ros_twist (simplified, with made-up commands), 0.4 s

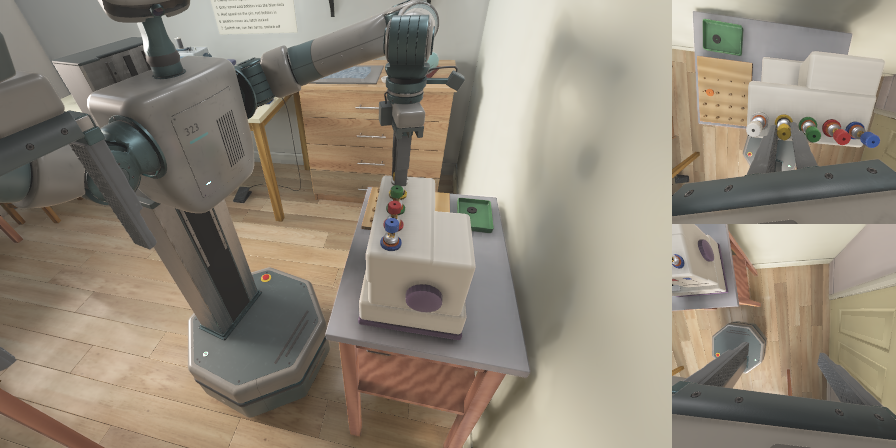R 404 -447 472, 0 0 -100, 0 -100 0, 128. L 548 77 298, 0 -1 -100, 46 -89 0, 24. Base. Camera 710 -507 693, -37 66 -66, 90 43 -7

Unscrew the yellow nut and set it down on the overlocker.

right_twist: {linear: {x: 0.000, y: 0.000, z: 0.000}, angular: {x: 0.00, y: 0.00, z: 0.00}}
right_gripper: {position: 0.128}
left_twist: {linear: {x: 0.000, y: 0.000, z: 0.000}, angular: {x: 0.00, y: 0.00, z: 1.94}}
left_gripper: {position: 0.019}
cmd_vel: {linear: {x: 0.000, y: 0.000}, angular: {z: 0.000}}
